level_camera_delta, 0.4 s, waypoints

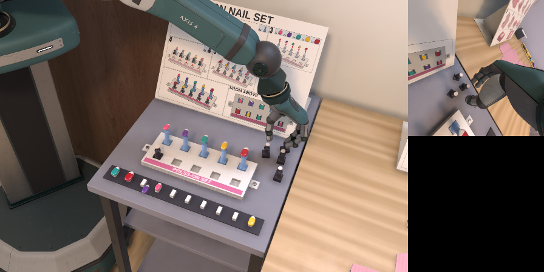R 201 758 729, -22 97 -6, 97 21 -10, 32, tips 15 23 124, 24 71 125, 6 70 125. Base. Camera 828, 2 72 70, 100 -2 0

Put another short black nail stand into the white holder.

R515519500499498498500t500500500m500499500 B500500500
